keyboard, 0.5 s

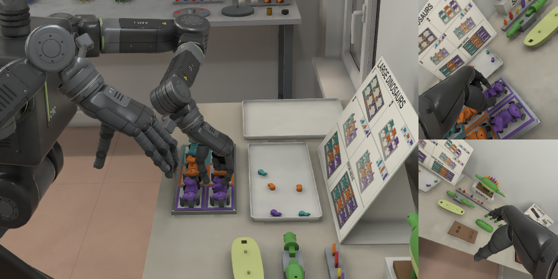R -137 493 890, 0 100 0, 99 0 -12, 96, tips 15 -12 123, 21 106 124, 4 106 125, -13 107 122, -28 104 102. L -15 763 1285, -3 100 -1, -98 -3 19, 16, tips 15 -25 125, 15 -68 125, 7 -44 74, -10 -40 66, -22 -39 60. Base. Camera 827, -2 46 89, 100 4 0

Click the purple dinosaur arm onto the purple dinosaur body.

L> a12 f6 w4 x1
